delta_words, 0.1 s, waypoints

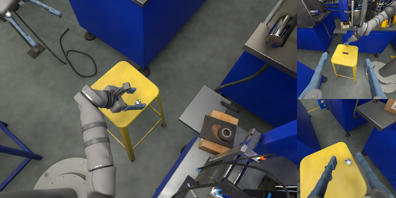R -49 806 335, 57 75 33, 50 -1 -86, 70. L -363 575 507, 74 55 -38, -56 20 -81, 124. Camera 1541, 0 92 38, 100 0 0

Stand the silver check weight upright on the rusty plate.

R left 7 down 12 near 7 tipaway 0 L right 0
